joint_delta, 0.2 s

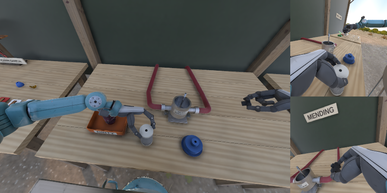R joints 116 103 -119 115 125 -27 17, 445 -359 196, 18 80 -57, 98 -22 0, 17, tips 15 24 124, 15 67 126, 7 45 64. L joints 62 50 -79 118 104 -36 13, 333 26 100, -57 -53 -63, -67 74 -1, 49, tips 15 -18 124, 21 -81 125, 4 -81 125. Torso joints 290. Base. Camera 152 9 521, 65 7 -76, 11 -99 0

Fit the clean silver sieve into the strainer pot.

R500500500500500500500485t500508498i501491498m500500500 L540506511532484491573485t501481496i499513498m500507499 B500500500
